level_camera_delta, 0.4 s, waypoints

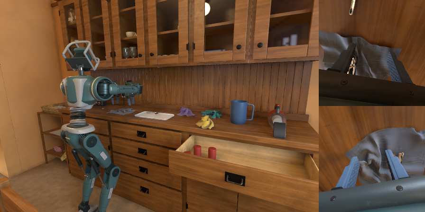R -302 323 1786, 4 100 6, -48 7 -87, 51. L -500 333 1899, -1 100 0, 56 1 83, 61. Base. Camera 599, -1 20 98, 100 3 0

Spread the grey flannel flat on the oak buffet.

R515523558520500486486 L552519540501501498495 B500500500
